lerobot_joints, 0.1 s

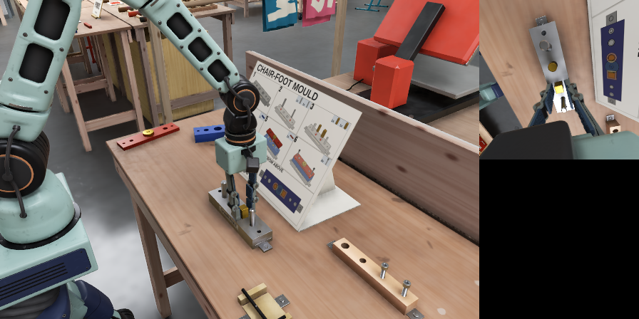R joints 13 25 0 120 0 36 -103, 434 -88 936, 0 0 -100, 100 0 0, 28. Torso joints 393. Base. Camera 83 -696 1506, 42 74 -53, 86 -52 -4
{"j1.pos": 12.5, "j2.pos": 24.7, "j3.pos": 0.3, "j4.pos": 119.6, "j5.pos": 0.0, "j6.pos": 35.8, "j7.pos": -102.6, "grip.pos": 20, "t1.pos": 393.2, "forward.pos": 0.0, "left.pos": 0.0, "turn_left.pos": 0.0}

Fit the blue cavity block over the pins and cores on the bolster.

{"j1.pos": 12.6, "j2.pos": 24.0, "j3.pos": 0.3, "j4.pos": 119.5, "j5.pos": 0.0, "j6.pos": 36.5, "j7.pos": -102.5, "grip.pos": 20, "t1.pos": 393.3, "forward.pos": 0.2, "left.pos": -0.1, "turn_left.pos": 0.0}
